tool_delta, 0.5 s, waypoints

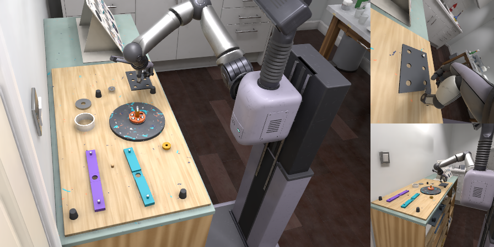R -88 846 1165, 0 100 -1, 42 1 91, 12, tips 15 22 91, 15 56 92, 5 37 62, -8 34 55. Base. Camera 898, 6 67 74, 100 -9 0

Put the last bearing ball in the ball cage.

R550589518499501535501t500500500i500500500m500500500r500500500 B500500500
